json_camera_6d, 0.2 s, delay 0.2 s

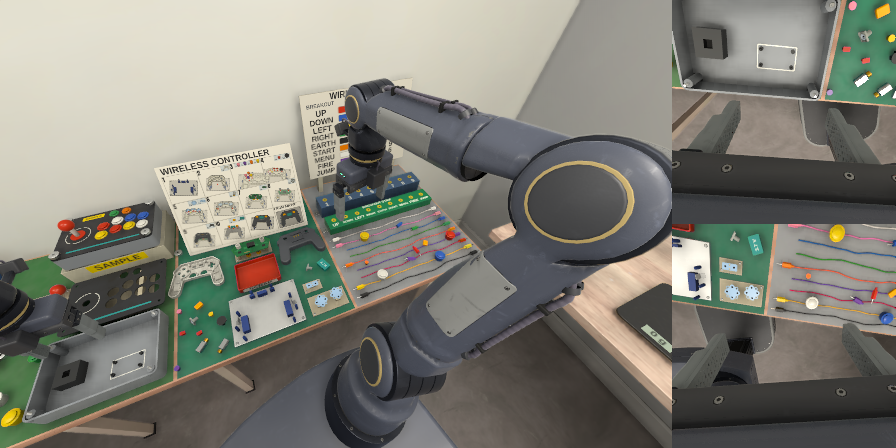R 58 -47 582, 0 66 75, 80 -45 40, 110. L -510 226 486, 0 67 74, 93 -28 25, 82. Base. Camera 1528, 0 -66 -75
{"right": {"position": [0.058, -0.047, 0.582], "rotation": [-0.596, -0.601, 0.534, 0.803, -0.445, 0.396], "gripper": 0.110}, "left": {"position": [-0.510, 0.226, 0.486], "rotation": [-0.379, -0.687, 0.620, 0.926, -0.283, 0.251], "gripper": 0.082}, "base": [0.000, 0.000, 0.000]}

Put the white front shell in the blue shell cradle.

{"right": {"position": [0.058, -0.047, 0.582], "rotation": [-0.595, -0.601, 0.533, 0.803, -0.444, 0.396], "gripper": 0.110}, "left": {"position": [-0.498, 0.207, 0.549], "rotation": [-0.071, -0.744, 0.664, 0.997, -0.050, 0.051], "gripper": 0.082}, "base": [0.000, 0.000, 0.000]}
